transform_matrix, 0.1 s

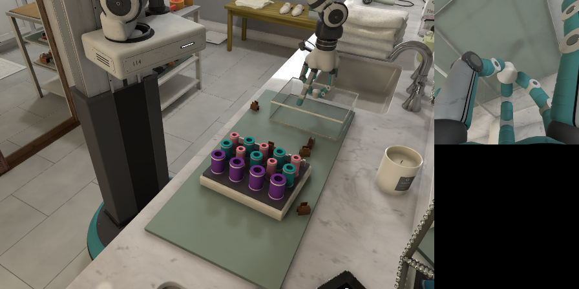R 478 411 109, 0 0 -100, 93 38 0, 21, tips 0 -18 145, 94 -31 143, 11 16 146, -11 15 145, -100 -32 140. Base. Camera 970 -501 672, -57 54 -62, 69 73 0
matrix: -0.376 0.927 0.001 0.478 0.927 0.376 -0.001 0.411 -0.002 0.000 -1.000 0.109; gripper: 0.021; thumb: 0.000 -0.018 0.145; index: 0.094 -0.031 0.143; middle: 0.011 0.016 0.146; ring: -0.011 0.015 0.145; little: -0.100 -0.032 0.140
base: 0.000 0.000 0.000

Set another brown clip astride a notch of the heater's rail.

matrix: -0.380 0.925 0.000 0.478 0.925 0.380 -0.002 0.411 -0.002 -0.001 -1.000 0.109; gripper: 0.008; thumb: 0.000 -0.015 0.144; index: 0.093 -0.031 0.143; middle: 0.009 0.014 0.145; ring: -0.009 0.013 0.144; little: -0.099 -0.032 0.141
